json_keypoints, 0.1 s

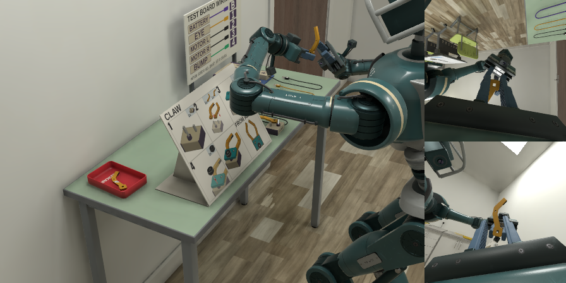R 396 -136 303, -3 79 62, 80 -35 48, 34. L 418 -91 292, -28 -85 -44, 92 -37 14, 21. Base. Camera -501 1431 999, 57 -65 -50, -76 -65 -3
{"right": {"points": [399.2, -230.9, 229.1, 374.2, -127.0, 289.9, 417.4, -145.8, 316.0]}, "left": {"points": [451.7, 11.1, 345.2, 437.1, -98.8, 295.0, 399.7, -83.6, 289.1]}, "base": [0.0, 0.0, 0.000]}

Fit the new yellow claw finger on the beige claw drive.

{"right": {"points": [399.7, -212.9, 243.1, 374.6, -109.0, 303.8, 417.6, -127.8, 330.1]}, "left": {"points": [451.8, 11.3, 345.2, 427.7, -94.8, 293.5, 409.3, -87.3, 290.6]}, "base": [0.1, 0.2, 0.000]}
